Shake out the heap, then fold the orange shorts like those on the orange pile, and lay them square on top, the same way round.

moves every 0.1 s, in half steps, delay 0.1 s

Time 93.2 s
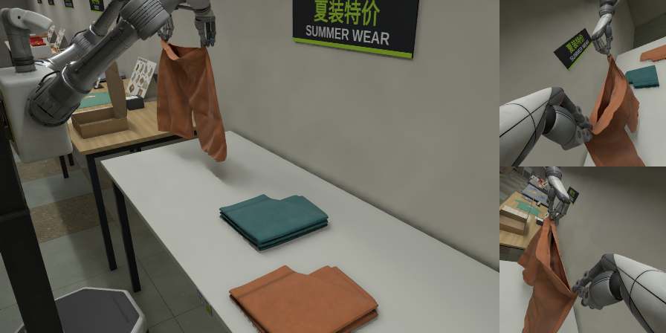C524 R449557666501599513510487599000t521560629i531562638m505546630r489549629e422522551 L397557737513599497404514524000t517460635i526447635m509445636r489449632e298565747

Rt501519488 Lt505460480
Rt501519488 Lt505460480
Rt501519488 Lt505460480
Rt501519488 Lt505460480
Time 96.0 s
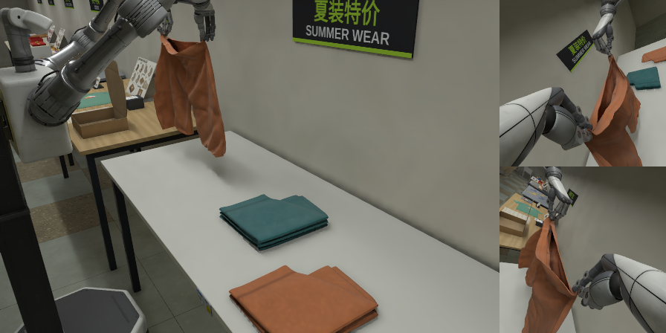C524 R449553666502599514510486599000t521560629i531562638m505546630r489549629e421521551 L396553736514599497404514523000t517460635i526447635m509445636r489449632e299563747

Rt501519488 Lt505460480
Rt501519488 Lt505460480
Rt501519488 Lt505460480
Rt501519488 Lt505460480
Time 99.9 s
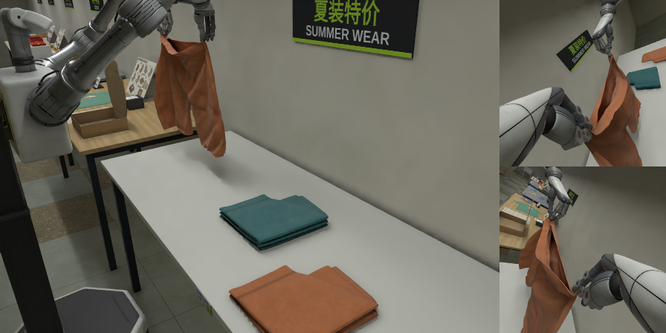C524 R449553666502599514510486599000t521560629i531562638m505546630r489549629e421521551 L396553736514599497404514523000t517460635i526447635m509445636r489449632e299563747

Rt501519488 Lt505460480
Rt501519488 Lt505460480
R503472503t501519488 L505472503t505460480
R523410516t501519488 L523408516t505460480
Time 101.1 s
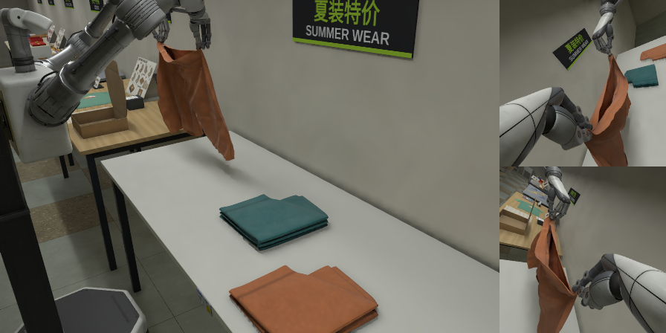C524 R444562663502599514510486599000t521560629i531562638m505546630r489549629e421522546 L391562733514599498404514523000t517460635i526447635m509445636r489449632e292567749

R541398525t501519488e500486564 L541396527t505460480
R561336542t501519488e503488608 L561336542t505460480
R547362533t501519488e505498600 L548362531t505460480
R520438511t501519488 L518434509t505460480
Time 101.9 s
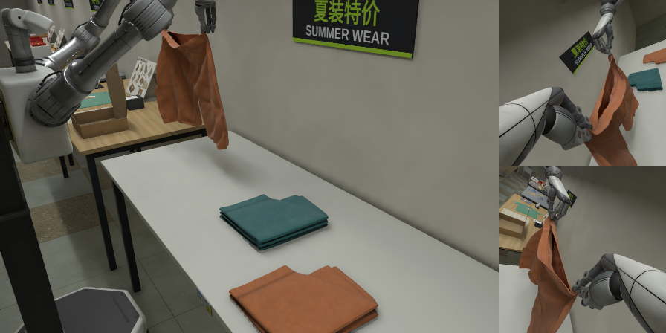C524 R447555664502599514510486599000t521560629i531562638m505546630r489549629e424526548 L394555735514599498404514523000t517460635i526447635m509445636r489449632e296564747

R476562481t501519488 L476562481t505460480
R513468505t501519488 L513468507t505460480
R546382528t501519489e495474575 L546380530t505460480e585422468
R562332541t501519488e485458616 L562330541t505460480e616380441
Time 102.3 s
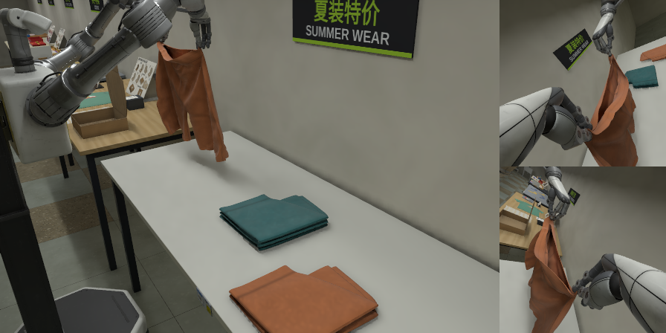C524 R446556664502599514510486599000t521560629i531562638m505546630r489549629e425528546 L394556735514599497404514523000t517460635i526447635m509445636r489449632e294568749

R540376529t501519488e484470595 L541374527t505460480
Rt501519488e493490544 Lt505460480
R481540487t501519489 L480542489t505460480
R462608472t501519489e519530433 L461610474t505460480
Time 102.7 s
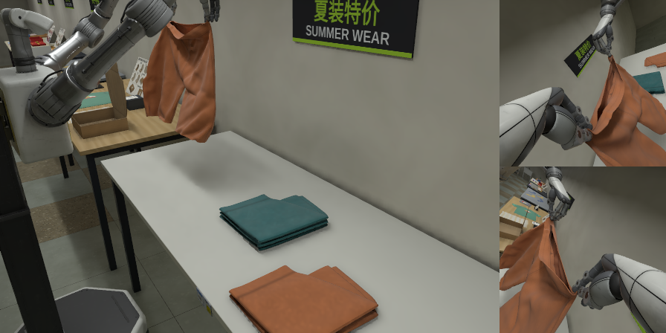C524 R454537670501599514510486599000t521560629i531562638m505546630r489549629e422522562 L401537740513599497404514524000t517460635i526447635m509445636r489449632e309550740

R467602475t501519488e516528444 L467602477t505460480
R485548488t501519488e509516480 L485546488t505460480
R497510495t501519488e503506503 L497508495t505460480
Rt501519488e502504507 Lt505460480
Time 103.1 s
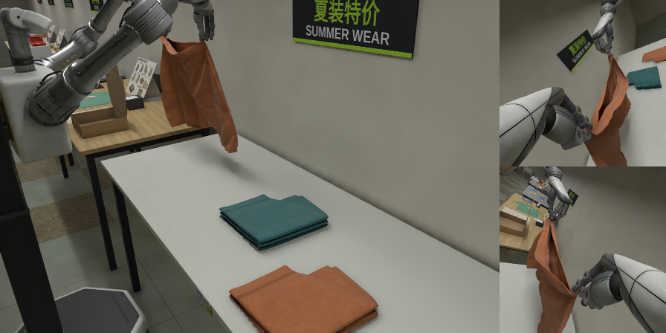C524 R448553666502599514510486599000t521560629i531562638m505546630r489549629e424526551 L396553736514599497404514523000t517460635i526447635m509445636r489449632e299563747

Rt501519488 Lt505460480
Rt501519488 Lt505460480
Rt501519488 Lt505460480
Rt501519488 Lt505460480
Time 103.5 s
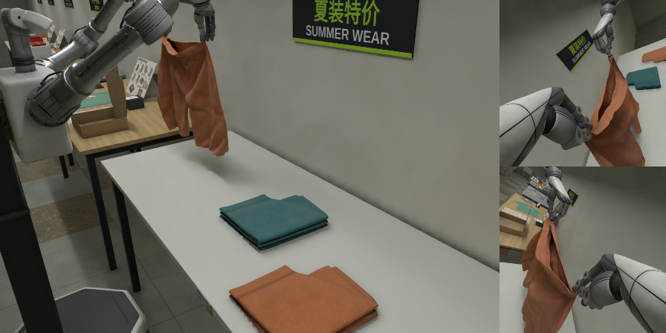C524 R449553666502599514510486599000t521560629i531562638m505546630r489549629e424526551 L396553736514599497404514523000t517460635i526447635m509445636r489449632e299563747

Rt501519488 Lt505460480
Rt501519488 Lt505460480
Rt501519488 Lt505460480
Rt501519488 Lt505460480
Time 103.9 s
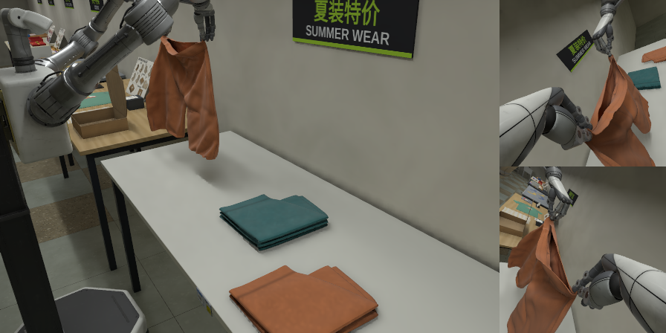C524 R449553666502599514510486599000t521560629i531562638m505546630r489549629e424526551 L396553736514599497404514523000t517460635i526447635m509445636r489449632e299563747

Rt501519488 Lt505460480
Rt501519488 Lt505460480
Rt501519488 Lt505460480
Rt501519488 Lt505460480
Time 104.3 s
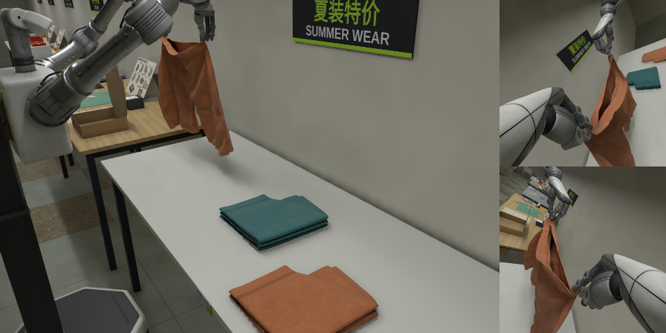C524 R449553666502599514510486599000t521560629i531562638m505546630r489549629e424526551 L396553736514599497404514523000t517460635i526447635m509445636r489449632e299563747

Rt501519488 Lt505460480
Rt501519488 Lt505460480
Rt501519488 Lt505460480
Rt501519488 Lt505460480
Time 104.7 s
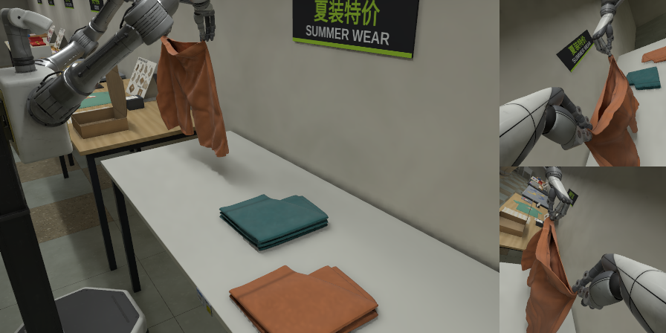C524 R449553666502599514510486599000t521560629i531562638m505546630r489549629e424526551 L396553736514599497404514523000t517460635i526447635m509445636r489449632e299563747

Rt501519488 Lt505460480
Rt501519488 Lt505460480
Rt501519488 Lt505460480
Rt501519488 Lt505460480
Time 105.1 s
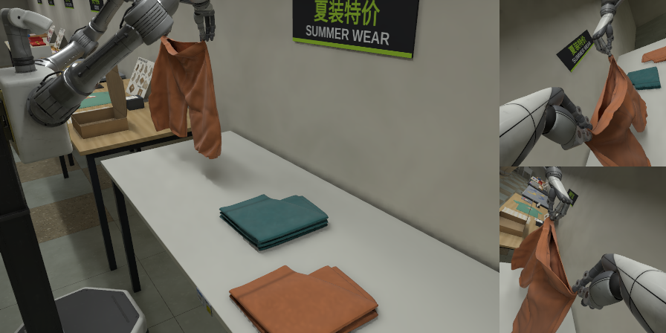C524 R449553666502599514510486599000t521560629i531562638m505546630r489549629e424526551 L396553736514599497404514523000t517460635i526447635m509445636r489449632e299563747

Rt501519488 Lt505460480
Rt501519488 Lt505460480
Rt501519488 Lt505460480
Rt501519488 Lt505460480
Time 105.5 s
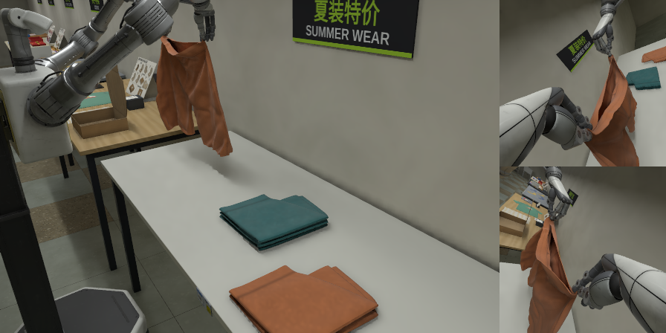C524 R449553666502599514510486599000t521560629i531562638m505546630r489549629e424526551 L396553736514599497404514523000t517460635i526447635m509445636r489449632e299563747

Rt501519488 Lt505460480
Rt501519488 Lt505460480
Rt501519488 Lt505460480
Rt501519488 Lt505460480
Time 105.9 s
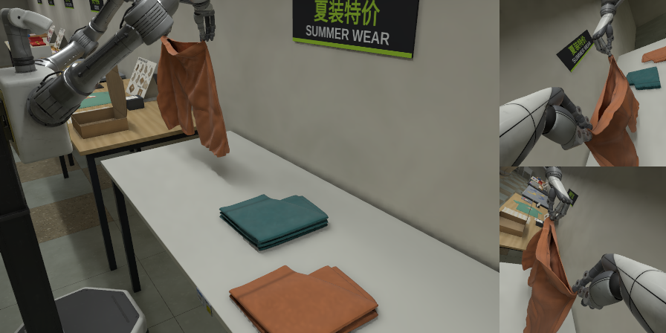C524 R449553666502599514510486599000t521560629i531562638m505546630r489549629e424526551 L396553736514599497404514523000t517460635i526447635m509445636r489449632e299563747

Rt501519488 Lt505460480
Rt501519488 Lt505460480
Rt501519488 Lt505460480
Rt501519488 Lt505460480
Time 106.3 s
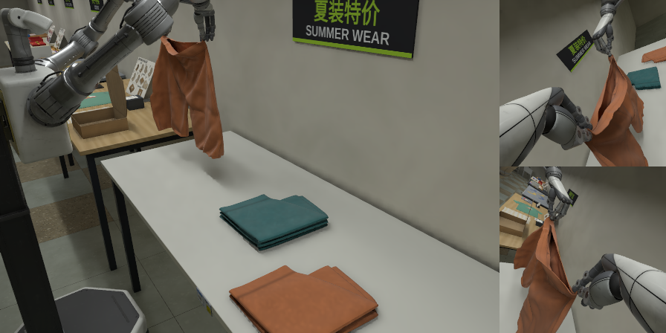C524 R449553666502599514510486599000t521560629i531562638m505546630r489549629e424526551 L396553736514599497404514523000t517460635i526447635m509445636r489449632e299563747

Rt501519488 Lt505460480
Rt501519488 Lt505460480
Rt501519488 Lt505460480
Rt501519488 Lt505460480
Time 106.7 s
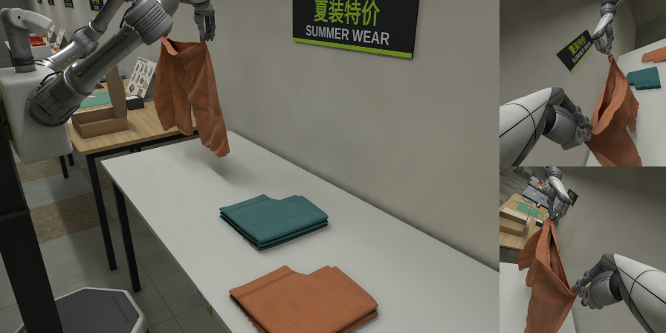C524 R449553666502599514510486599000t521560629i531562638m505546630r489549629e424526551 L396553736514599497404514523000t517460635i526447635m509445636r489449632e299563747

Rt501519488 Lt505460480
Rt501519488 Lt505460480
Rt501519488 Lt505460480
Rt501519488 Lt505460480
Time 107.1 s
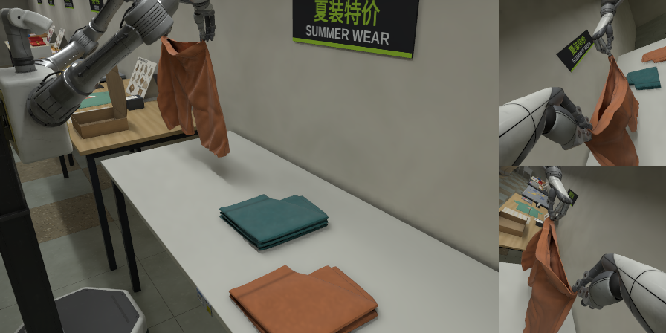C524 R449553666502599514510486599000t521560629i531562638m505546630r489549629e424526551 L396553736514599497404514523000t517460635i526447635m509445636r489449632e299563747

Rt501519488 Lt505460480
Rt501519488 Lt505460480
Rt501519488 Lt505460480
Rt501519488 Lt505460480
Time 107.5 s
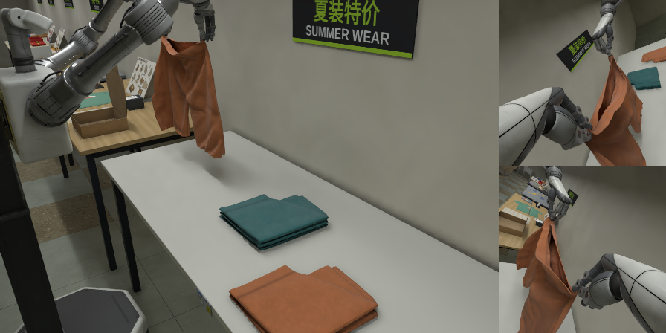C524 R449553666502599514510486599000t521560629i531562638m505546630r489549629e424526551 L396553736514599497404514523000t517460635i526447635m509445636r489449632e299563747

Rt501519488 Lt505460480
Rt501519488 Lt505460480
Rt501519488 Lt505460480
Rt501519488 Lt505460480
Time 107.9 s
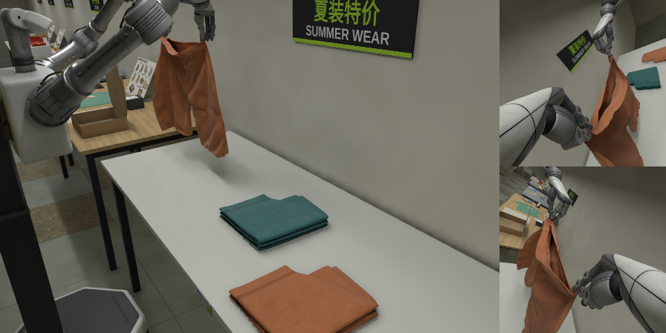C524 R449553666502599514510486599000t521560629i531562638m505546630r489549629e424526551 L396553736514599497404514523000t517460635i526447635m509445636r489449632e299563747

Rt501519488 Lt505460480
Rt501519488 Lt505460480
Rt501519488 Lt505460480
Rt501519488 Lt505460480
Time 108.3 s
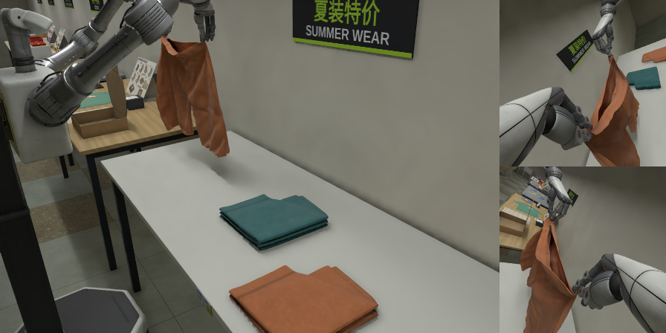C524 R449553666502599514510486599000t521560629i531562638m505546630r489549629e424526551 L396553736514599497404514523000t517460635i526447635m509445636r489449632e299563747

Rt501519488 Lt505460480
Rt501519488 Lt505460480
Rt501519488 Lt505460480
Rt501519488 Lt505460480
